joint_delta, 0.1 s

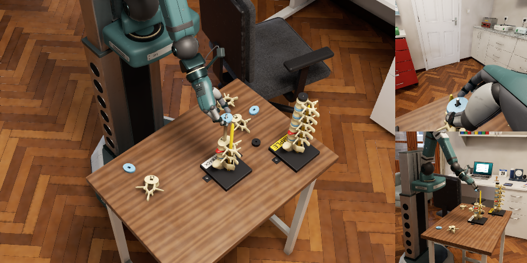R joints 11 8 142 -21 53, 530 -58 1020, 48 39 -79, 63 -77 0, 20, tips 16 22 124, 15 70 125, 7 44 68. Torso joints 649. Base. Camera 1212 -777 2183, -47 42 -78, 66 75 0

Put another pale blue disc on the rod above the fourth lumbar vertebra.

R500548504450499485t500505499i501495499m500500500 B500500500
